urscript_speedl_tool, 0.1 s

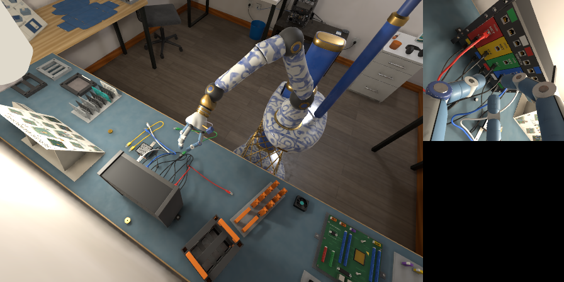R -67 701 401, -46 57 -68, -88 -41 26, 25, tips 0 -21 147, 17 10 147, -17 11 147. Base. Camera 953, 6 85 52, 100 -7 0

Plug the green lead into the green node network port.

speedl(in_tool([-0.205, 0.023, -0.071, -0.43, -0.87, 0.22]), a=5)
rq_move(210)
set_thumb([0.000, 0.000, 0.000])
set_index([0.000, 0.000, 0.000])
set_middle([0.000, 0.000, 0.000])
set_base([0.000, 0.000, 0.00])
